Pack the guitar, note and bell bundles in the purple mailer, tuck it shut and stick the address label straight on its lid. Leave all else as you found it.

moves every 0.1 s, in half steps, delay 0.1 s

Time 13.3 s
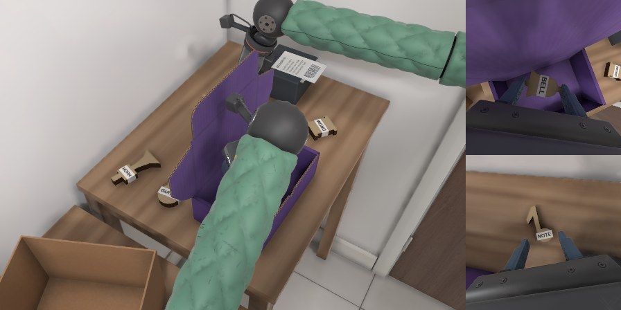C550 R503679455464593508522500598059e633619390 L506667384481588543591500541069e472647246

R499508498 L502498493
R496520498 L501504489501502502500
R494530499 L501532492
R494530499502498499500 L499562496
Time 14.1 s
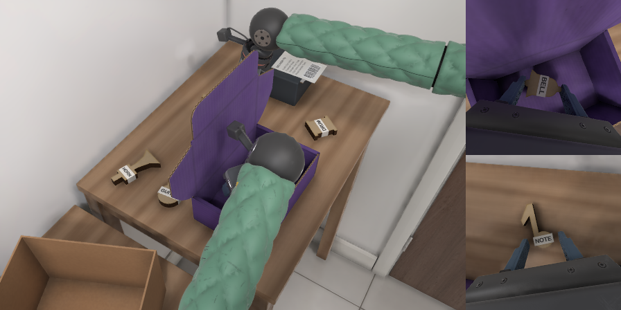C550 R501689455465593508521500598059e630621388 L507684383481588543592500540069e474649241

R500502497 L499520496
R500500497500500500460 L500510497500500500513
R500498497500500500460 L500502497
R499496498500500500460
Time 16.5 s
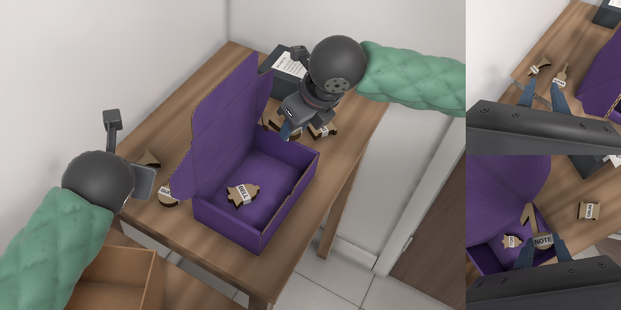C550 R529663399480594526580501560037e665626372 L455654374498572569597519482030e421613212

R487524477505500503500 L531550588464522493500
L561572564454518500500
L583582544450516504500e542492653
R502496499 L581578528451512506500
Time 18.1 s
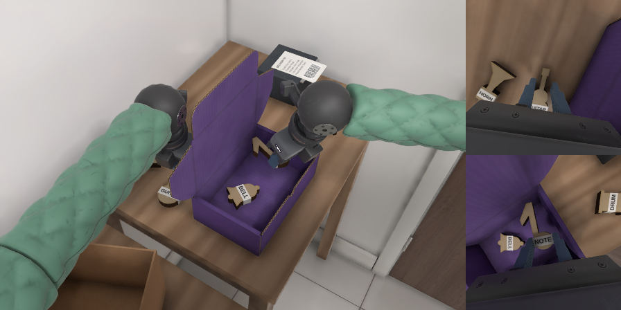C550 R526679396478593529580500560037e663632365 L476686396510597521591500458030e434609265

R500548497 L502516499
R500528497 L500508497
R499514496500502500514 L500504497500500500470
R500504497
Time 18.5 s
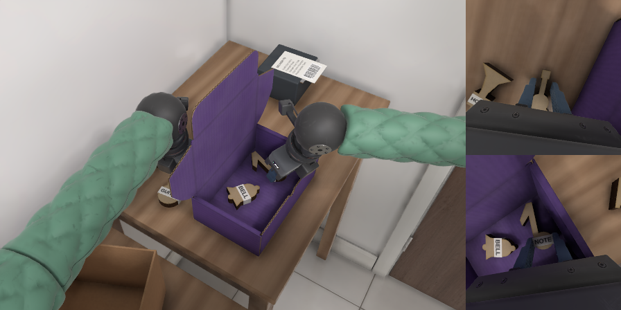C550 R526689396478593529580500560037e663635362 L476690396510597521590500457030e436611265

hold
hold
hold
hold
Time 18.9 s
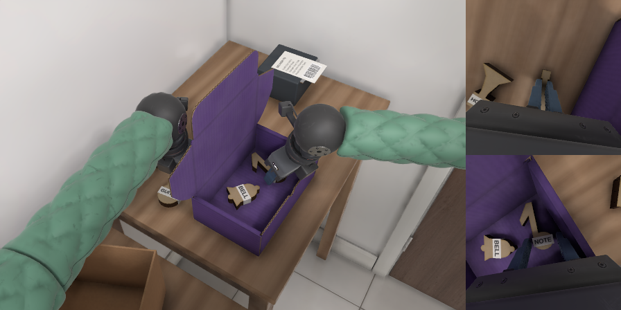C550 R526689396478593529581500559051e663635361 L476690396510597521590500457008e436611265

R500492497 L499492496
R499470498499498498500 L494468489
R499442498494498499500e488486527 L484440480501500502500
R493420498480500498500e478482537 L462422459504504502500e453466466
R489412499465496497476 L440416437505506503500e437460440
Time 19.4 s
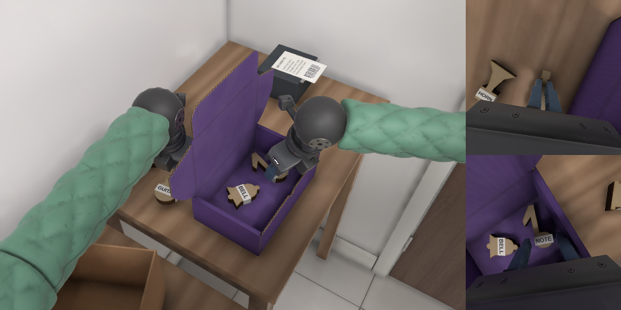C550 R526684396479594528580501560051e663634363 L474685395510597521590500457008e433609263

R489426511452484497500 L426426419505508503500e434460420
R497440528446470499500 L425438409505508503500e442466411
R509440554449454507500 L438440401502510503500e447464407
R519436569457442516500 L462438397500510503500e453462412
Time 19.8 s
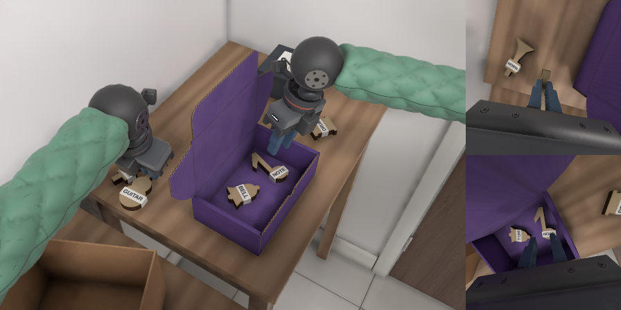C550 R524669398479598496574519565027e658628373 L460670379508597525588505453008e419601246

R523434581468430528500e483460549 L496434391495510504500e461462424
R521440578480424536500 L530432392490510503500e470466442
R513450568497420541500 L560434402486508501500e480474468
R505458565510416545500 L580438411484508500500e489482489
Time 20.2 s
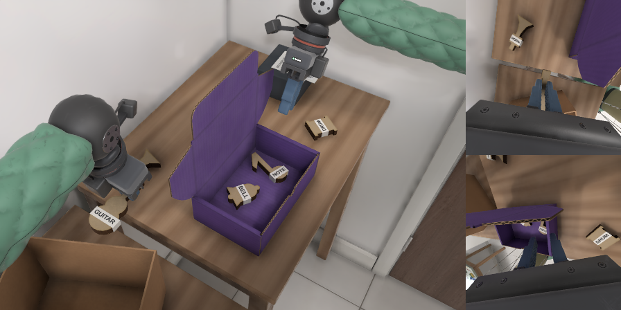C550 R528657414474589462532545583027e658619383 L458657359507597522584506446008e410593228

R495472552522416547500 L599450432484508500500e501496517
R489478544532418546500 L612462458486508498500e510508545
R487484538536420546500 L622480496490508497500
R488488533535426541500 L619498531496508495500
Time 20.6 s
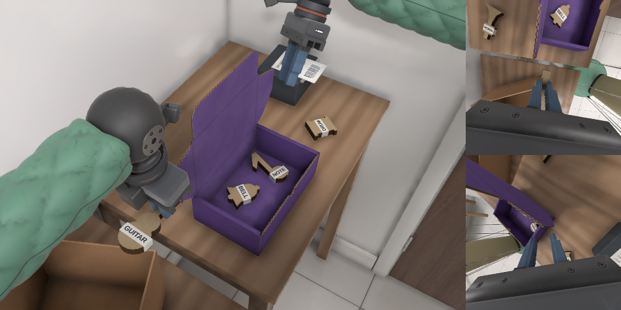C550 R528651426470585456464533588027e655614389 L477646344508599512581500442008e409591229

R486494521529440533500 L611516560502506496500
R488500507520456522500 L598528576505506496500
R492500499511476511500 L591536583508504497500
L585542586509504495500e563536590
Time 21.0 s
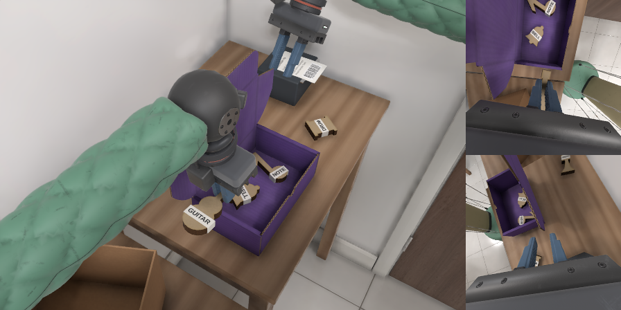C550 R525650431468586460425503566027e653612391 L500649355511599511578498438008e418599248

L578550583509504495500
L572558578510502497500
L552560556
L529552531504502499500
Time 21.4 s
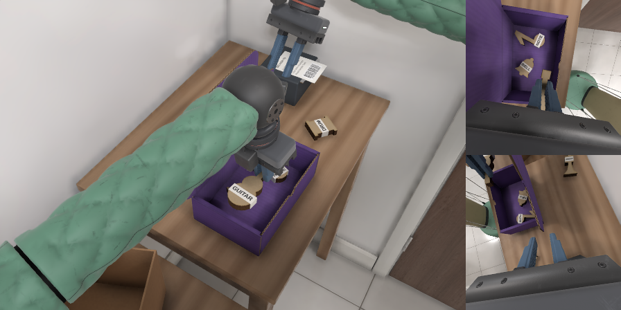C550 R525650431468586460423501564027e653612391 L517660373514598516577499436008e432607264

L511530511
hold
L498498497
hold
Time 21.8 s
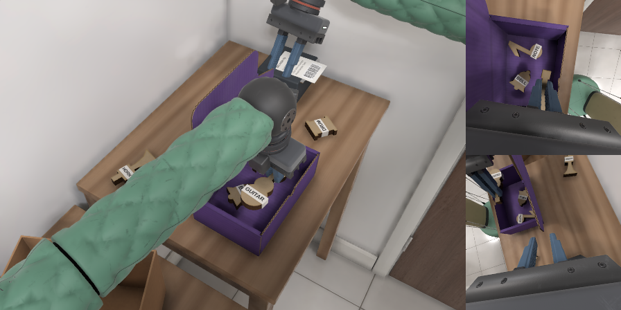C550 R525650431468586460423501564027e653612391 L521668378515597517576500435008e436611267

hold
hold
L500522497
L499550496
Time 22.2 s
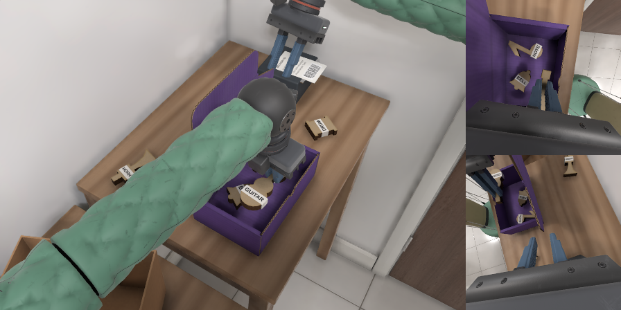C550 R525650431468586460423501564027e653612391 L521668377515597517576500435008e437611267

L499572496
L498576497
L499568496e520520500
L499550496e515514503
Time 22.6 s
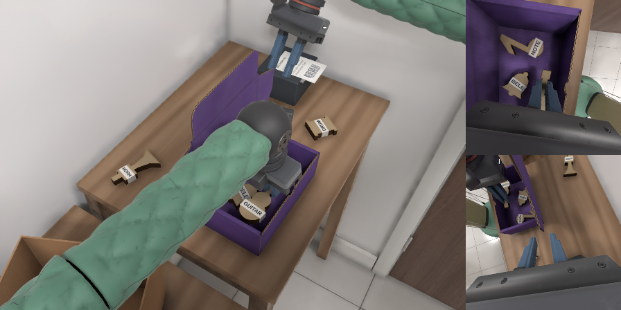C550 R525650431468586460423501564027e653612391 L521681377515597517576500435008e440615265

L499526498
L500514497500498500514
hold
hold
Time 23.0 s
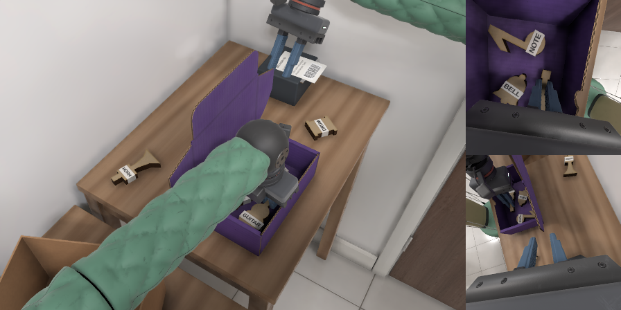C550 R525650431468586460423501564027e653612391 L520689377515597517576500435008e441618264

L500498497
L500494497
L498468494502500499500
L493438488505500496500
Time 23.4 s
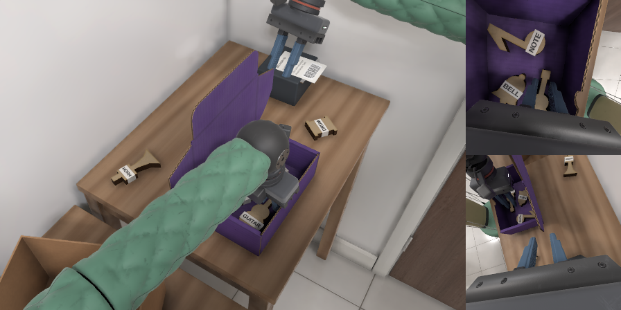C550 R525650431468586460423501564027e653612391 L521689377515597517577500436022e442618264

L482414468509500488500
L472404445514498482504
L459414425519498475500e436484390
L449430413522496470500e437486361
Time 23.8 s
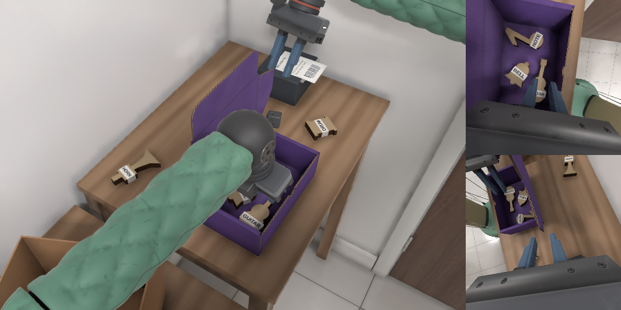C550 R525650431468586460423501564027e652612391 L516671370524594525577497436022e433615255

L435442414523494471500e444482351
L422448424524492476500e450476353
L407450446524488486500
L391454461522484493500
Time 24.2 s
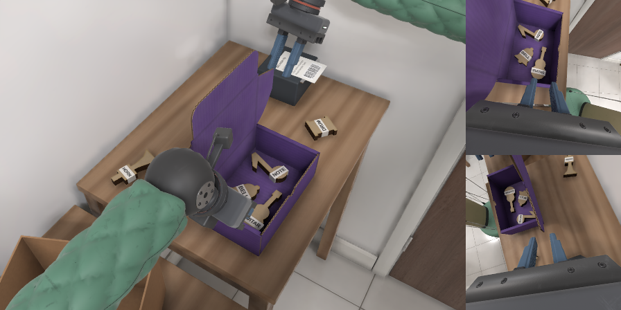C550 R525650431468586461423501564027e653612391 L502660354538583541579494439026e421610225

L381456479520482497500
L383462493519482495500
L408476509516486495500
L442488517512490496500
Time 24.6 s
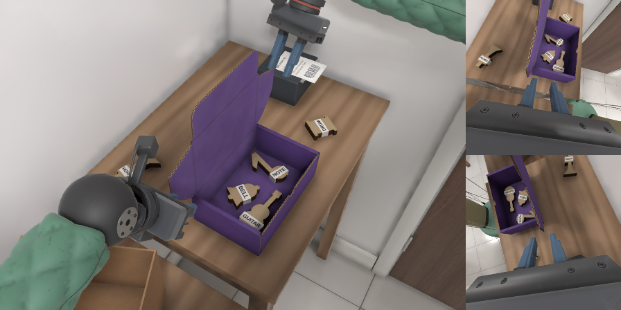C550 R525650431468586460423501564027e653612391 L478652351535575557586499449026e414603203

L476496514
L494498505
hold
hold
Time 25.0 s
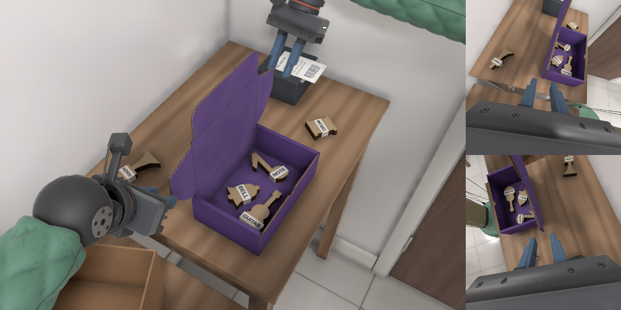C550 R525650431468586460423501564027e653612391 L473651354534572560587499451026e414602201

hold
hold
R488512479 L510508513
R477530462 L519516528
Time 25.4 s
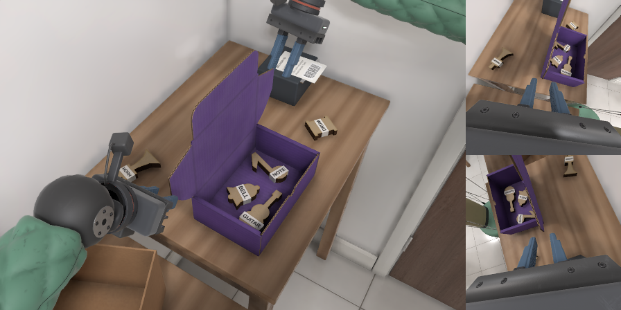C550 R525650431468586461423501564027e653612391 L473651354534572560587499451026e414602201

R471540454 L523518533
R473534460501502502500 L518512526
R482522468 L512506516
R490512477500500500474 L508502507500500500474
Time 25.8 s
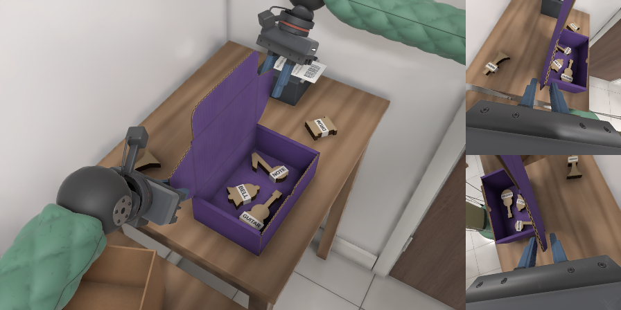C550 R519658423468586461423500564027e650616388 L478655360534572560587499451026e416606208

R495500491 L503500500
hold
hold
R502496499502504499500 L502498496500496500500
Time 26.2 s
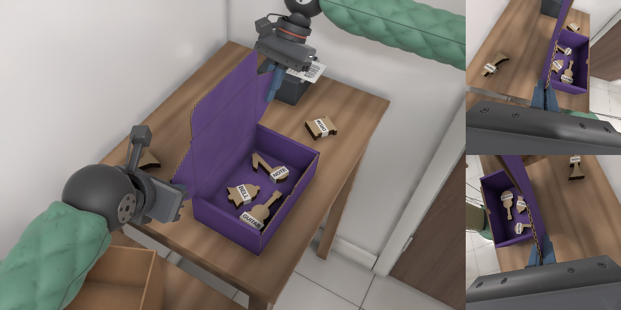C550 R518659421468586461423501564003e650618387 L478655361534572560587499451002e417607209

R505496493503518500500 L508498494501482502500
R510496490502534503500 L517498492502466503500
R513498484502550503500 L527500489502450503500
R514498482504562505500 L531500491502438503500
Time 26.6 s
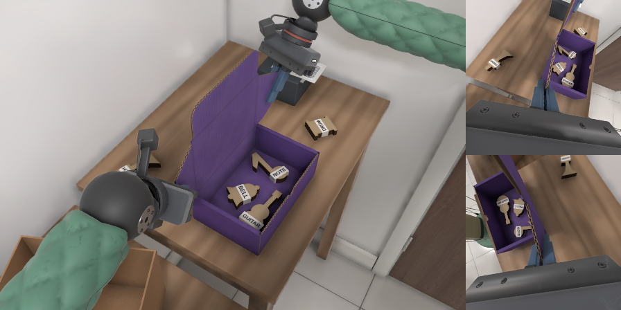C550 R519659421461586467435499576002e654619385 L480655360523572566594501466002e420612207

R513500477503570508500 L533502494507428505500
R511500476505574509500e548540432 L536504497508424507500
R509504473503578513500e537554417 L537506502512420509500
R505506468502582516500e524570397 L537508509515414509500e670614551
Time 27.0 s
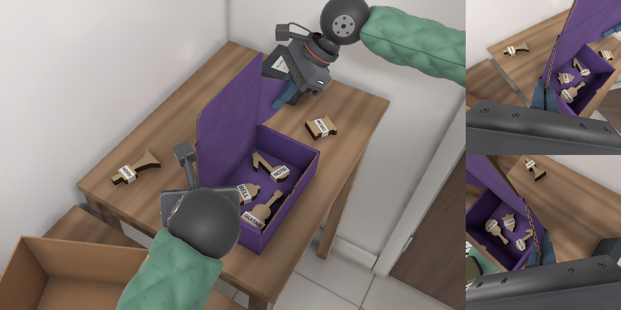C550 R522659416446584493480496598002e667624374 L487656359484569571598505518002e443634205

R502508468500586520500e503588375 L537508512519410508500e681602568
R498506468499586521500e474600355 L537508514521412507500e678580577
R496508470499576524500 L532510515522422508500e655556574
R497510474501558527500 L526514510524440511500e614532558
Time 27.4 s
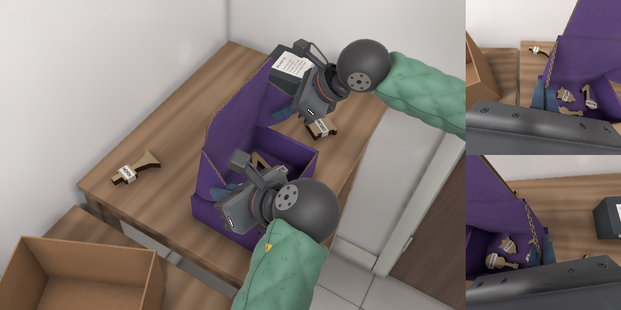C550 R523661410441575529541497591002e669640348 L495657362439558554568503573002e479655216

R500514480508538532500 L520516502526462520500e566516529
R506516485516520536500 L516522495528482529500e524506504
R510518487523508538500 L515526490527494535500e498500491
R513520490525500539500 L514528489525500539500e487498490
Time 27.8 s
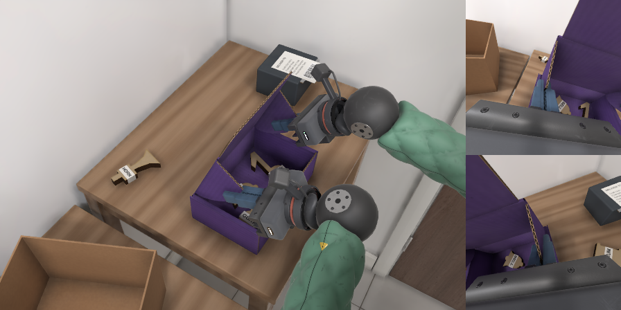C550 R523664407434557549562504579002e665653320 L499661362420537547549497587002e495660222

R509518493523498533500 L510524490520502535500e482496494
R508512497518494519500 L505518491511506527500
R504504499513492507500 L499508493502508516500
R503500500
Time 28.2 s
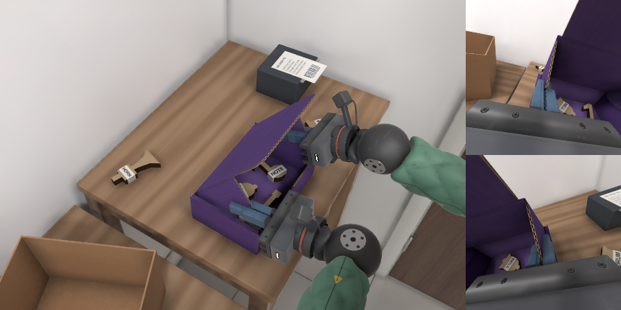C550 R525667406424536554558503581002e672652308 L501666361416514552553498585002e491659220

R502498499502498499500
hold
hold
hold
